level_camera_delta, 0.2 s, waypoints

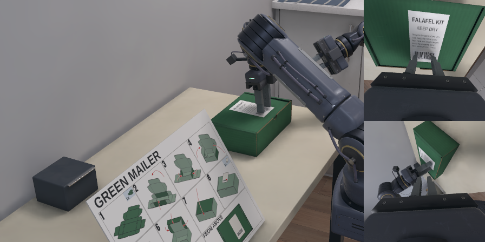R 325 664 1663, -87 40 -29, 47 83 -30, 14. L 198 741 1603, 8 100 -5, 53 0 85, 36. Base. Camera 832, -3 44 90, 100 6 0

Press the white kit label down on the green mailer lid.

R499500501 L501509500500500500500 B500500500
